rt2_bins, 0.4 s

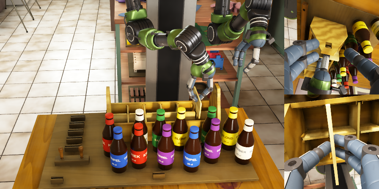R 490 118 914, 7 -8 -99, 13 -99 8, 0, tips 0 -7 145, 12 9 146, -12 10 146. L 451 271 1033, 10 -29 -95, 94 34 0, 38, tips 0 28 145, 12 -27 146, -12 -27 146. Base. Camera 1645 1 1599, -86 -7 -51, -8 100 0

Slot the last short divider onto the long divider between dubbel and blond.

0 128 128 102 128 128 128 255 128 128 128 128 128 128 128 128 128 128 128 128 128 128 128 177 128 128 128 128 128 128 128 128 128 128 128 128
